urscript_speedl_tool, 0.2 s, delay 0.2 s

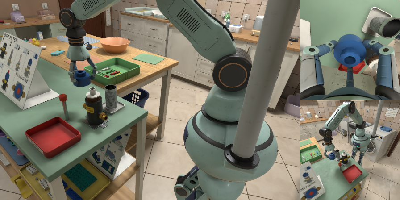R -289 387 809, 1 100 -1, 69 -1 -72, 70, tips 0 -43 146, 37 22 146, -37 22 146. Base. Camera 1391, 3 52 86, 100 -5 0

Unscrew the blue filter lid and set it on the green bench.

speedl(in_tool([0.002, -0.036, 0.221, 0.02, 0.00, 0.33]), a=5)
rq_move(155)
set_thumb([0.000, 0.000, 0.000])
set_index([0.000, 0.000, 0.000])
set_middle([0.000, 0.000, 0.000])
set_base([0.000, 0.000, 0.00])
